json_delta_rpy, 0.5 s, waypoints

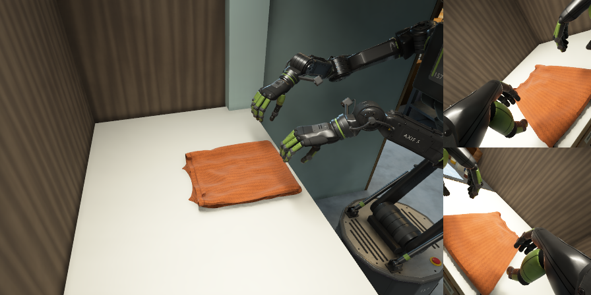R 699 -118 270, 29 11 -95, 89 33 31, 42, tips 15 18 124, 21 76 125, 4 76 126, -13 76 122, -27 78 109. L 700 113 271, 29 -11 -95, -90 32 -31, 42, tips 15 -18 124, 21 -75 125, 4 -76 125, -13 -76 122, -28 -78 110. Base. Camera 1063 719 800, -19 -78 -59, -97 24 -1

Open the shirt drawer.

{"right": {"position": {"x": -36.3, "y": 8.4, "z": -13.3}, "rotation": {"roll": 1.1, "pitch": -2.6, "yaw": -1.9}, "grip": 0.39, "thumb": {"thumb_x": 0.5, "thumb_y": 4.5, "thumb_z": -0.5}, "index": {"index_x": 0.0, "index_y": -1.5, "index_z": 0.0}, "middle": {"middle_x": 0.0, "middle_y": -1.5, "middle_z": -1.0}, "ring": {"ring_x": 0.0, "ring_y": -1.0, "ring_z": 0.0}, "little": {"little_x": 0.0, "little_y": -1.0, "little_z": 0.0}}, "left": {"position": {"x": -0.1, "y": -0.3, "z": 0.2}, "rotation": {"roll": 0.0, "pitch": -0.1, "yaw": 0.0}, "thumb": {"thumb_x": -0.1, "thumb_y": -0.1, "thumb_z": 0.0}, "index": {"index_x": 0.0, "index_y": 0.1, "index_z": 0.0}, "middle": {"middle_x": 0.0, "middle_y": 0.1, "middle_z": 0.0}, "ring": {"ring_x": -0.5, "ring_y": -0.6, "ring_z": 0.0}, "little": {"little_x": -0.1, "little_y": -0.1, "little_z": 0.0}}}
